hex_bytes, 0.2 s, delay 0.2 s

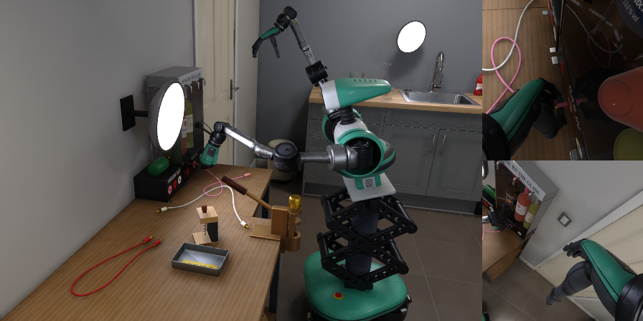R 125 214 1944, 0 100 0, -100 0 8, 96, tips 15 -12 123, 20 106 124, 4 100 125, -13 104 122, -28 104 102. L -189 682 1664, -45 71 55, 13 -56 82, 0, tips 13 -39 105, 18 -61 109, 6 -45 62, -10 -43 56, -22 -42 51. Base. Camera 720, 1 37 93, 100 -2 0

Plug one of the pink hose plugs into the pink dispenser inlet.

80080080080080080040D8008008008008008008097CB74A8087B76CF818748655800800800800800800FFF800800800800800800800800800800800800800800800800800800
